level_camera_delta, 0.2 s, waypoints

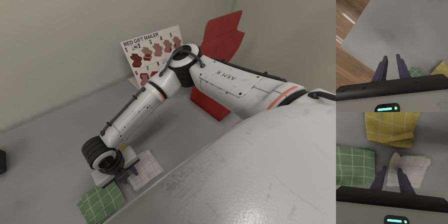R -148 565 145, 5 100 5, 77 -7 63, 37. L -439 436 -53, -6 100 7, 2 -7 100, 28. Base. Head -36 50. Camera 580, 0 77 64, 100 0 0

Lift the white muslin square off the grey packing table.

R502500502500500500488 B500500500
